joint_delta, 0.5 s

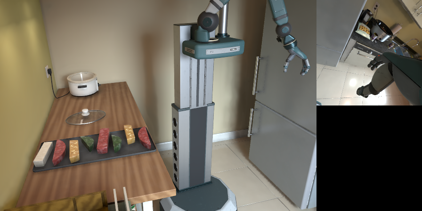R joints -56 32 126 -7 0, 304 395 329, -8 -11 -99, 56 82 -14, 70, tips 15 5 125, 21 89 125, 4 90 125. Torso joints 964. Base. Camera 1324 -736 711, -87 30 -38, 34 94 -4

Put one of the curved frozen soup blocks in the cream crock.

R644473570447520501t500500500i500500500m500500500 B500500500
